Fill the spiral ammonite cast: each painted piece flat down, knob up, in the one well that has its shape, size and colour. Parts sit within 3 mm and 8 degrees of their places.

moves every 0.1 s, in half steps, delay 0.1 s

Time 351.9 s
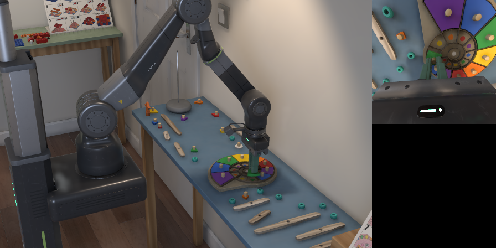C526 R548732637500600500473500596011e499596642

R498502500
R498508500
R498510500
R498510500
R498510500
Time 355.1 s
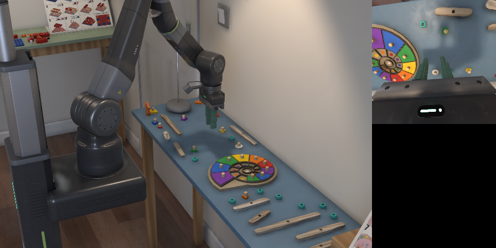C526 R514716691500600500461500592026e466582666

R429496609502492500500
R431498609502492500500
R432500607502492502500
R432502607502492502500
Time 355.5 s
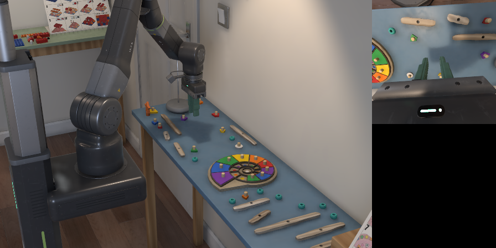C526 R499716715501600499455501590026e457584677

R432504607502492500500
R432504607502492500500
R432506607502492500500
R432510605500492500500
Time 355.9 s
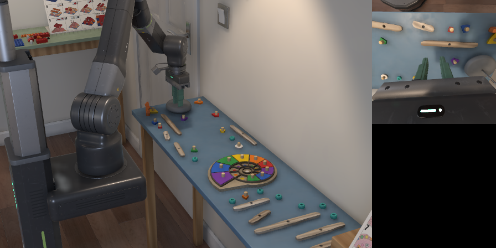C526 R484716739501600500450501587026e448589688

R432512605500492500500
R432514605502492502500
R435516602502492502500
R445518587502492500500
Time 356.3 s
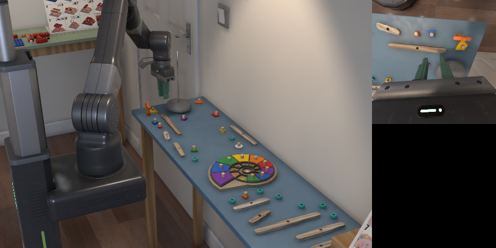C526 R469719762500600499445501584026e441597701

R455518570502494500500
R469516548502496500500
R480518529
R490532513
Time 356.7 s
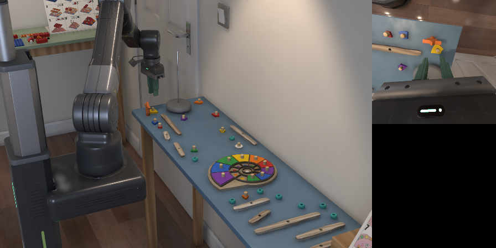C526 R459723779500600499441501581026e435607710

R497548504
R500544498
R501528496
R500512498
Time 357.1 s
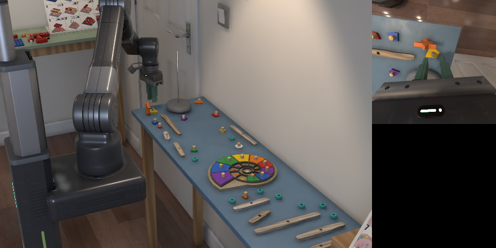C526 R458732781500600500441501581026e435612714

R500504498
hold
hold
hold
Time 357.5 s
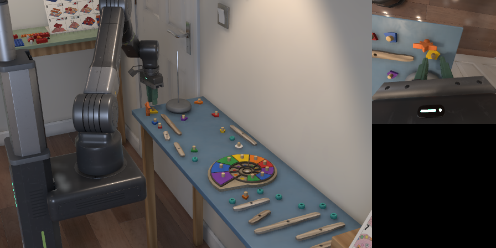C526 R458734780500600500441500581026e435614715

hold
hold
R501496496
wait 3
R500512498
R500524498
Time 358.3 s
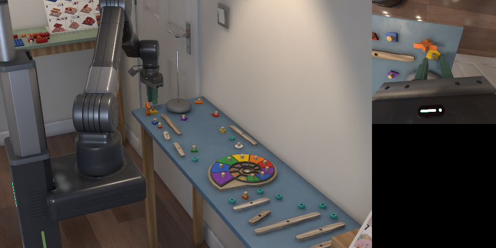C526 R459734780500600500441500581026e435613715

R500528498
R500526498
R500520498
R500510498
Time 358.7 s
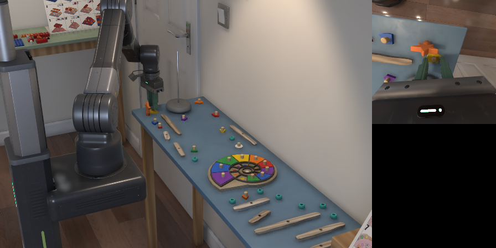C526 R459740780500600500441500581026e436617717

R498504498
hold
hold
R500498498500500500474
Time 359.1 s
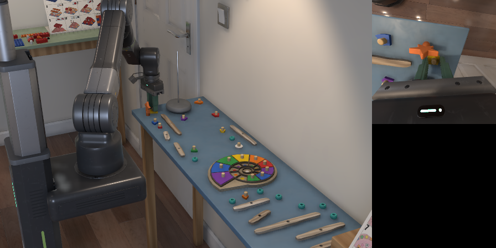C526 R459741780500600500441500581026e436618718

hold
hold
hold
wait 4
R498482498
